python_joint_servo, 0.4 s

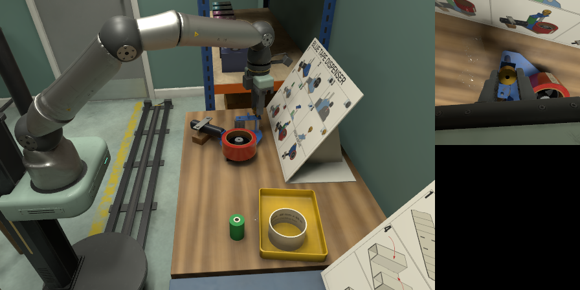R joints 7 46 34 64 -24 77 -172, 666 116 111, 0 0 -100, 29 -96 0, 27. Torso joints 391. Base. Camera 539 -724 589, 0 81 -59, 100 -3 -5
arm.servo_j([0.126, 0.796, 0.595, 1.125, -0.423, 1.339, -3.011])
arm.gripper.move(0.027)
torso.move(0.391)
base.move(0.000, 0.000, 0.000)

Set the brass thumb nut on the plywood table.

arm.servo_j([0.323, 0.970, 1.109, 1.125, -0.836, 1.485, -3.006])
arm.gripper.move(0.000)
